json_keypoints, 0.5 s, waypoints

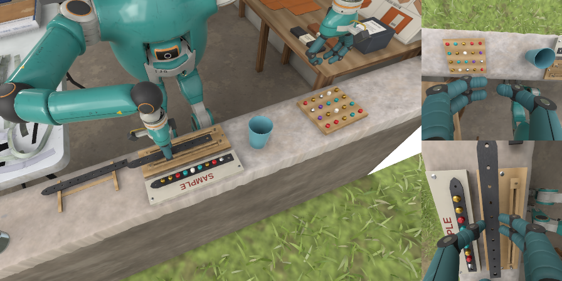R 479 -117 70, -2 0 -100, -100 -1 2, 20, tips 0 -18 145, 12 19 147, -12 19 146. L 486 367 246, 0 0 -100, 0 -100 0, 14, tips 0 16 130, 12 -15 131, -12 -15 131. Base. Camera 901 -101 679, -55 16 -82, 36 93 -5
{"right": {"points": [481.7, -117.0, 189.8, 499.0, -116.4, 69.4, 459.0, -116.8, 70.3], "thumb": [0.0, -18.2, 145.2], "index": [11.5, 18.8, 146.5], "middle": [-11.5, 19.0, 146.5]}, "left": {"points": [485.9, 367.3, 365.7, 485.9, 350.5, 245.7, 485.9, 384.3, 245.7], "thumb": [0.0, 16.0, 129.7], "index": [11.5, -14.9, 130.6], "middle": [-11.5, -14.9, 130.6]}, "base": [0.0, 0.0, 0.000]}

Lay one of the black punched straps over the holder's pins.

{"right": {"points": [479.2, -74.4, 170.9, 489.3, -74.0, 50.7, 464.0, -74.0, 51.2], "thumb": [0.0, 3.2, 135.1], "index": [11.5, 1.0, 139.7], "middle": [-11.5, 1.2, 139.7]}, "left": {"points": [485.8, 367.4, 365.7, 485.8, 350.6, 245.7, 485.8, 384.1, 245.7], "thumb": [0.0, 15.9, 129.8], "index": [11.5, -15.6, 130.6], "middle": [-11.5, -15.6, 130.6]}, "base": [-0.3, -0.2, 0.000]}
